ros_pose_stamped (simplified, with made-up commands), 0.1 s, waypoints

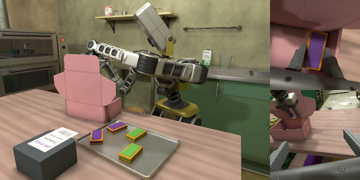R 324 -386 1027, 78 61 -15, 62 -78 7, 110. L 510 -86 974, 38 14 -91, 38 -93 1, 35. Base. Camera 854 703 1201, -62 -74 -27, -77 64 1
right_pose: {position: {x: 0.3240, y: -0.3855, z: 1.0268}, orientation: {x: -0.708, y: -0.274, z: -0.623, w: 0.189}}
right_gripper: {position: 0.1100}
left_pose: {position: {x: 0.5102, y: -0.0858, z: 0.9743}, orientation: {x: -0.960, y: -0.189, z: -0.205, w: 0.033}}
left_gripper: {position: 0.0350}
base: {forward: 0.0000, left: 0.0000, turn_left: 0.000}

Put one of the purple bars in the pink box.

right_pose: {position: {x: 0.3231, y: -0.3861, z: 1.0270}, orientation: {x: -0.708, y: -0.275, z: -0.623, w: 0.189}}
left_pose: {position: {x: 0.5179, y: -0.0921, z: 0.9743}, orientation: {x: -0.954, y: -0.218, z: -0.202, w: 0.043}}
left_gripper: {position: 0.0341}
base: {forward: -0.0002, left: 0.0000, turn_left: 0.000}
